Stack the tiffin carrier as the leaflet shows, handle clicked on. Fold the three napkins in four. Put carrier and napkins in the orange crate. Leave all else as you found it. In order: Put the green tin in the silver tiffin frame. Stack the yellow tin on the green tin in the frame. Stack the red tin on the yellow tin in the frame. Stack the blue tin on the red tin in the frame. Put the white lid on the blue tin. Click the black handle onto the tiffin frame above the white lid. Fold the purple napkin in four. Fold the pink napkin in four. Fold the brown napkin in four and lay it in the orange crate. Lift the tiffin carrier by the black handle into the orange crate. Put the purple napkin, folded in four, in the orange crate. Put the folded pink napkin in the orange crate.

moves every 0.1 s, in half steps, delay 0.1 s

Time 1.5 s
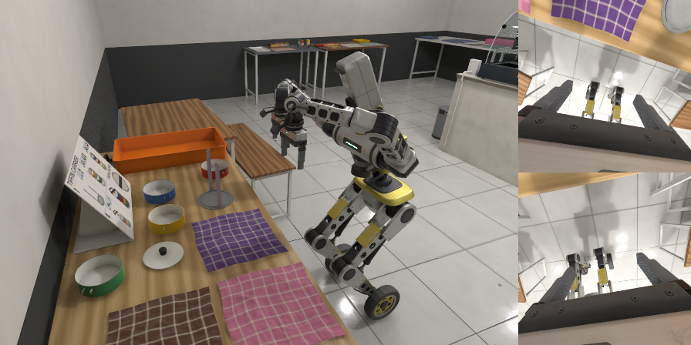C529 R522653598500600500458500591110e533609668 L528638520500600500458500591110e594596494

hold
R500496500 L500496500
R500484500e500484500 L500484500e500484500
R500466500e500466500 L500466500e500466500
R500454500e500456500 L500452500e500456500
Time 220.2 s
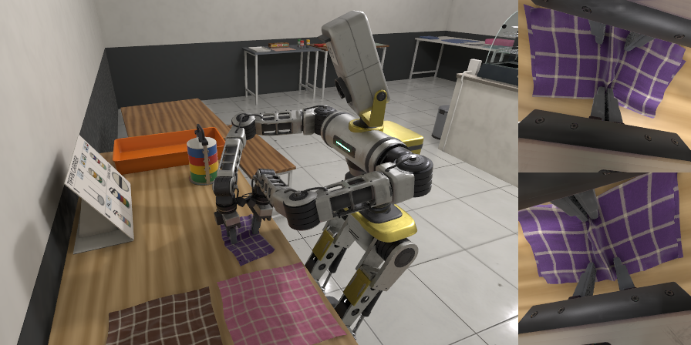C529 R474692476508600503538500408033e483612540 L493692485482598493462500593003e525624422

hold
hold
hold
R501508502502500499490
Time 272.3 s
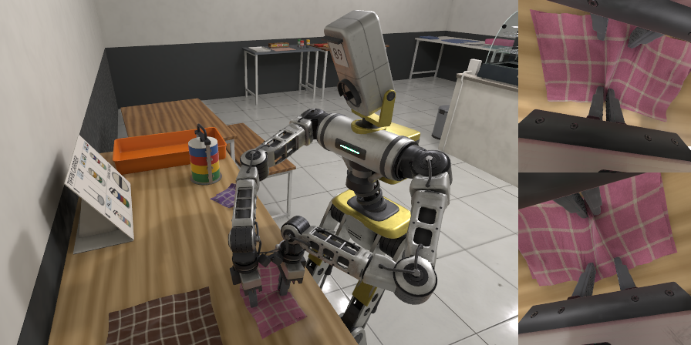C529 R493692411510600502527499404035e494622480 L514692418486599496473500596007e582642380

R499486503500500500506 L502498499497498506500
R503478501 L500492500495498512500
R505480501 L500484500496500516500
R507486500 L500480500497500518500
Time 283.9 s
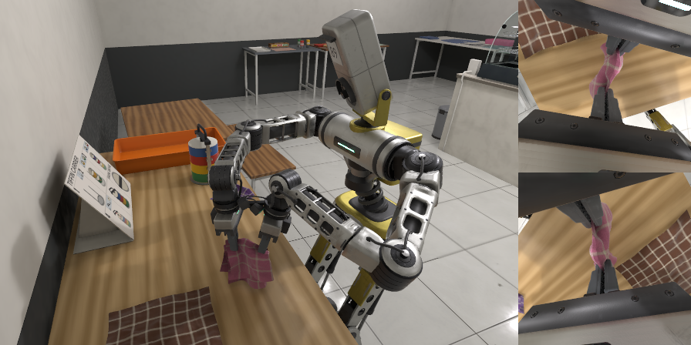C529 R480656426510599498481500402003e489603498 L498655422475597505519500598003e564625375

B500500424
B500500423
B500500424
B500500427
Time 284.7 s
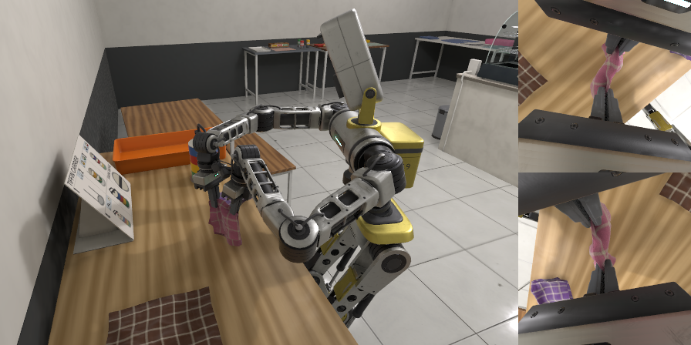C529 R462656477508599494442500419003e500603538 L477655466479597515558500582003e518625396

B500500475
R501500497 L501500497 B500500488
hold
hold
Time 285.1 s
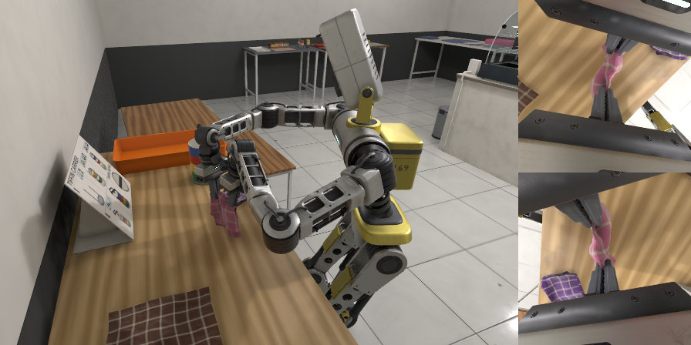C529 R461656487508599493436500423003e504603545 L476655475480597516564500577003e511625402

hold
L500500500
hold
hold
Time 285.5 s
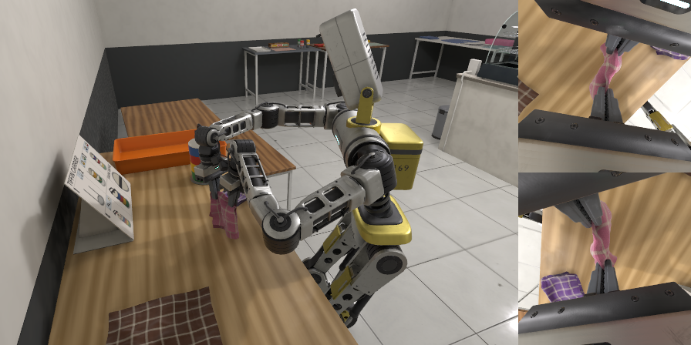C529 R462656486508599493436500423003e504603545 L476655475480597516564500577003e511625402

hold
hold
hold
hold
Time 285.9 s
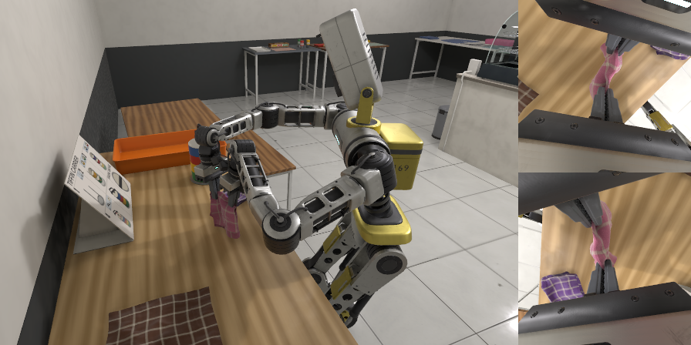C529 R462656486508599493436500423003e504603545 L476655475480597516564500577003e511625402

hold
hold
hold
hold
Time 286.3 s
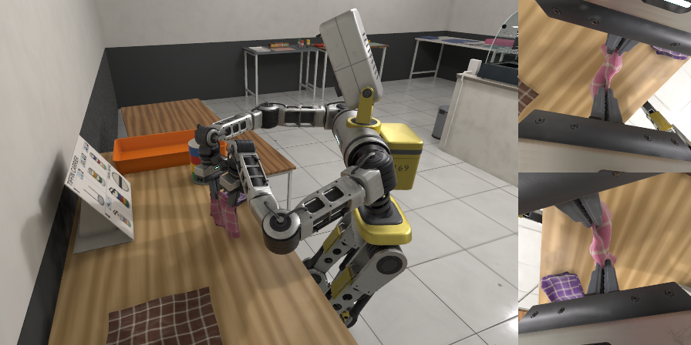C529 R462656486508599493436500423003e504603545 L476655475480597516564500577003e511625402

hold
hold
hold
hold
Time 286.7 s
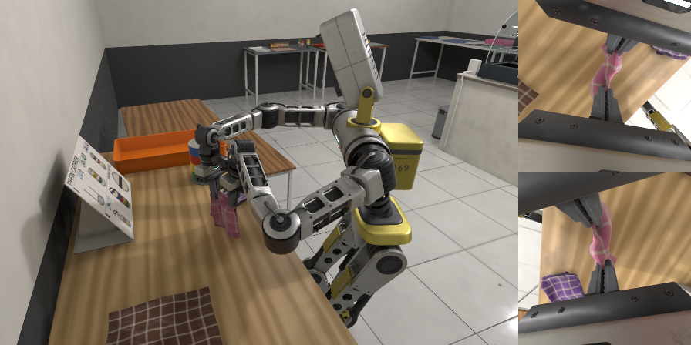C529 R462656486508599493436500423003e504603545 L476655475480597516564500577003e511625402

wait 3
R502504503498500501500 L502504503498500501500
R502510508495500503500 L502510508495500503500
R503518512494500506500 L504518514494500506500
R505522516492500507500 L505522516492500507500
R507526519489500509500 L511528519489500509500
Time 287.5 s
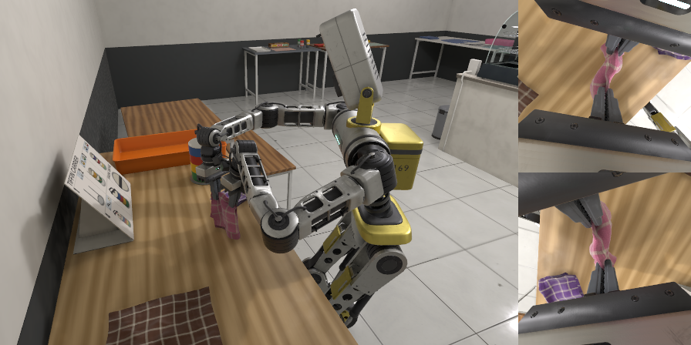C529 R462658488506599490436496423003e504604549 L476657476478597514564504577003e510625403

R511532523487500510500 L514532524487500510500
R517534525488500511500 L517534525488500511500
R520532526488500511500 L519532524488500511500
R521532525487500510500 L521530525487500510500
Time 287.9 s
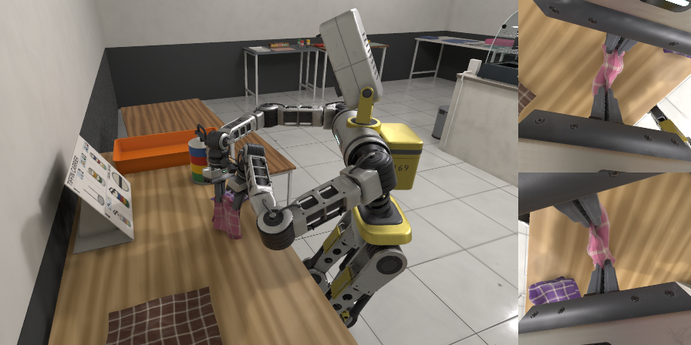C529 R464664493499598482436485424003e506609562 L479663481471596506563515576003e508628409

R521532525487500510500 L522530526487500510500
R521532525487498510500 L521532525487500510500
R521530525487498510500 L521532525488500511500
R520530526487500510500 L521532525488500511500
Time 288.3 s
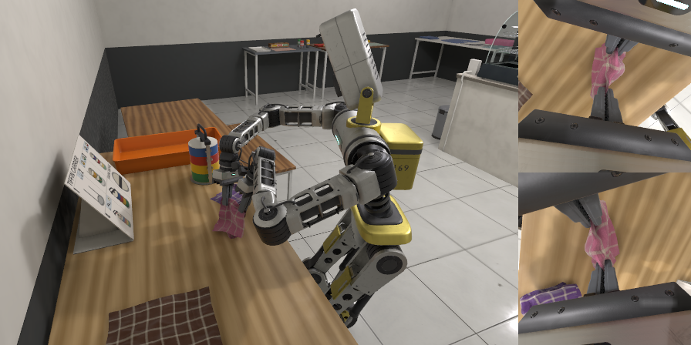C529 R469671498491596473438473426003e510613575 L483670486464593497562526574003e506631417

R520530526488500511500 L521530525488500511500e490498543
R520528523488500511500 L520528523487500510500e487484545
R519528521485500511500 L517526522487500510500e486480547
R519528521485500511500 L519526521485500511500e488482551
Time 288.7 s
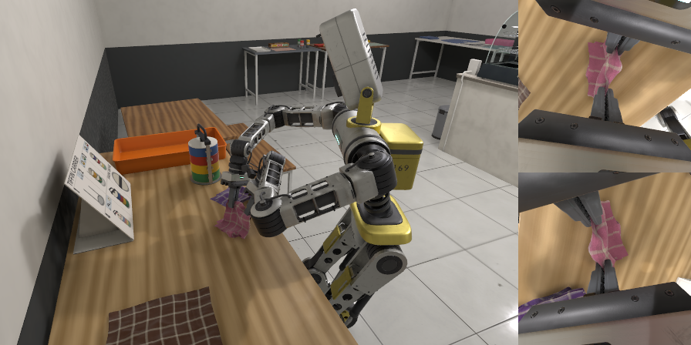C529 R473677503483592464441462429003e516618586 L488677492456589488559538571003e504631426

R517526522488500511500 L519526521486500512500e491482556
R517524522488500511500 L517524522486500512500e494482557
R519524521485500511500 L516524520487500510500e497482562
R519522521485500511500 L516524520487500510500e499484558
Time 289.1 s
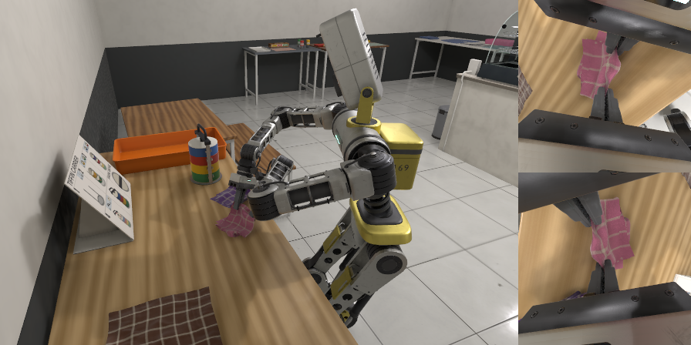C529 R477683508476586456445450433003e523622595 L491682496449583479555550567003e502627438

R516520520488500511500 L518522519487500510500e503486561
R514516517490500510500 L514516517489500509500e506488554
R512514514491500508500 L512512514491500508500e507494544
R508510509491500505500 L508510509492500507500e507500533
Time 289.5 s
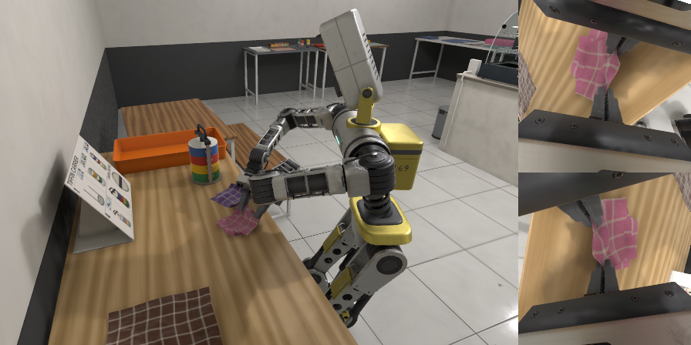C529 R480687512469580448449440438003e531626602 L495687500443577472551560561003e503624451

R507506508493500504500 L507508508496500505500
R503502505
hold
hold
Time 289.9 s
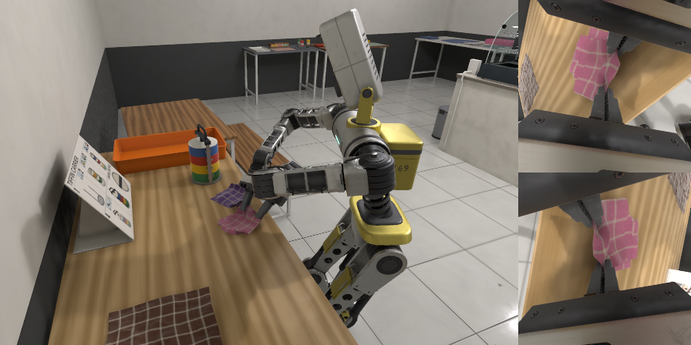C529 R482689514467576444451436441003e535627605 L496688502440574469549564559003e504624456

hold
hold
R499498498500500500507 L499498498498500501507
R497496495500500500525 L496496498498500501523
R495492491 L491492496
